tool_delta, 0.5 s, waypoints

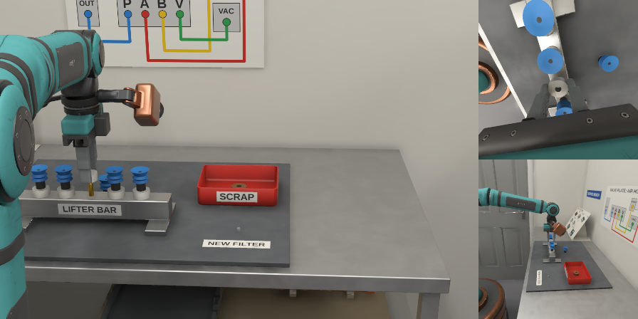R -285 506 1179, 0 100 0, 7 0 100, 31. Camera 616, 0 38 93, 100 1 0

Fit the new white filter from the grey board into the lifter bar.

R499500517500500500496
